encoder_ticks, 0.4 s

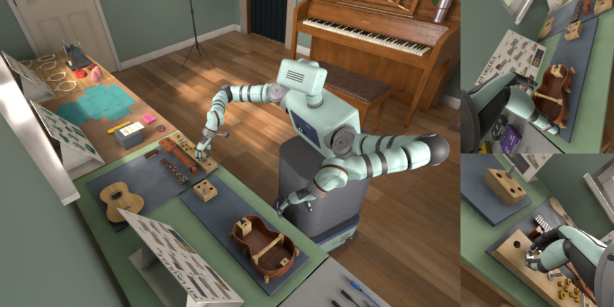R joints 70 69 -43 117 81 -87 74, 586 -196 54, 0 0 -100, 97 24 0, 19, tips 13 24 104, 20 55 105, 5 55 105. L joints 63 131 -38 124 135 -51 16, 472 360 200, 0 0 -100, -94 34 0, 81, tips 13 10 103, 18 -89 104, 3 -90 105. Torso joints 90. Base. Camera 885 831 1003, -29 -69 -66, -90 44 -7
2848,2829,1562,3379,2968,1054,2895,19,13,24,104,20,55,105,5,55,105,2769,3537,1610,3456,3582,1470,2227,81,13,10,103,18,-89,104,3,-90,105,90,0,0,2048

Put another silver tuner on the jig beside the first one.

2848,2829,1562,3379,2968,1054,2895,9,13,29,104,20,51,105,5,50,105,2769,3537,1610,3455,3582,1470,2227,81,13,10,103,18,-89,104,3,-90,105,90,0,0,2048
